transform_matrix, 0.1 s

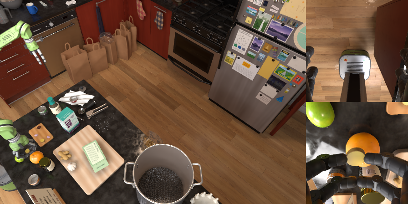R 239 -634 99, 1 -20 -98, 100 4 0, 21, tips 19 -20 130, 18 17 131, -18 7 127, -18 -7 127. L 635 -17 221, 0 0 -100, 0 -100 0, 126, tips 18 74 147, 18 -74 147, -18 -74 147, -18 74 147. Base. Camera 396 -1518 1324, 43 43 -79, 73 -68 2
right matrix: -0.040 0.999 0.011 0.239 0.979 0.041 -0.202 -0.634 -0.202 0.002 -0.979 0.099; gripper: 0.021; thumb: 0.019 -0.020 0.130; index: 0.018 0.017 0.131; middle: -0.018 0.007 0.127; ring: -0.018 -0.007 0.127
left matrix: 1.000 0.000 -0.001 0.635 0.000 -1.000 0.000 -0.017 -0.001 0.000 -1.000 0.221; gripper: 0.126; thumb: 0.018 0.074 0.147; index: 0.018 -0.074 0.147; middle: -0.018 -0.074 0.147; ring: -0.018 0.074 0.147
base: 0.000 0.000 0.000

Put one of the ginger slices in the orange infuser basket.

right matrix: 0.113 0.993 -0.027 0.211 0.971 -0.116 -0.208 -0.683 -0.210 -0.003 -0.978 0.104; gripper: 0.006; thumb: 0.018 -0.015 0.128; index: 0.018 0.009 0.127; middle: -0.018 0.006 0.127
left matrix: 1.000 0.000 0.000 0.635 0.000 -1.000 0.000 -0.017 0.000 0.000 -1.000 0.221
